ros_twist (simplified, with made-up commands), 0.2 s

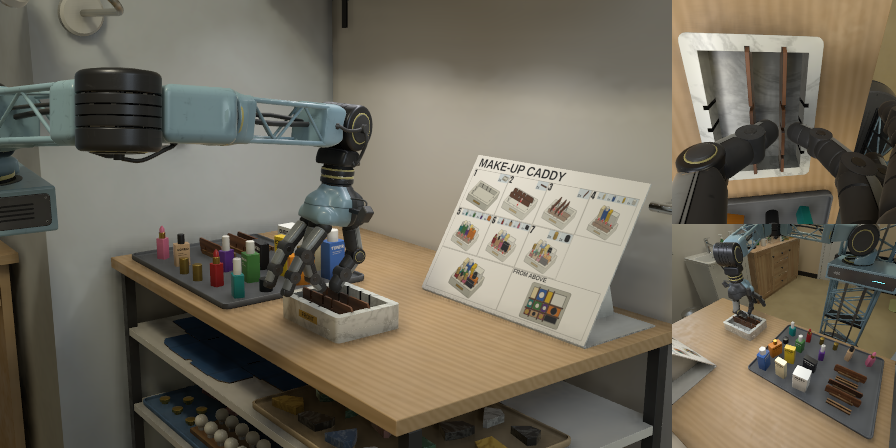R 590 -337 85, -12 -1 -99, -99 -6 12, 8, tips 0 -18 176, 30 100 173, 0 13 178, -30 100 173. Camera -156 -1680 544, 48 85 -22, 87 -50 -1

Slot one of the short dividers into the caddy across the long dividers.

twist: {linear: {x: 0.023, y: 0.130, z: 0.122}, angular: {x: 0.01, y: 0.01, z: -0.64}}
gripper: {position: 0.008}
thumb: {thumb_x: 0.000, thumb_y: 0.008, thumb_z: 0.001}
index: {index_x: 0.000, index_y: 0.058, index_z: -0.040}
middle: {middle_x: 0.000, middle_y: 0.006, middle_z: 0.002}
ring: {ring_x: 0.000, ring_y: 0.058, ring_z: -0.040}
